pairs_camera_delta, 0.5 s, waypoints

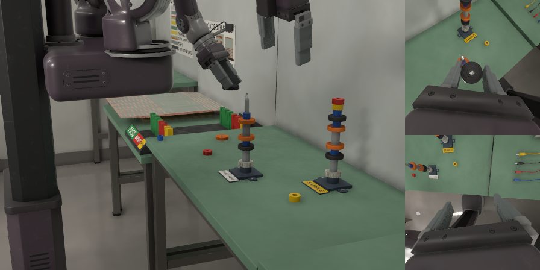R 156 -163 956, 14 83 54, 51 41 -75, 94. L 85 -154 1475, 56 83 -7, -48 25 -84, 49. Base. Camera 543, -1 -96 -27

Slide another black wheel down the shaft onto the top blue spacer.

R: position x=+1 y=+0 z=-1 rotation rx=-0.2 ry=+0.0 rz=+0.0 | L: position x=+12 y=-8 z=+24 rotation rx=+0.4 ry=-0.4 rz=+0.0 grip=-10 | base forward=+0 left=+0 turn_left=+0.0
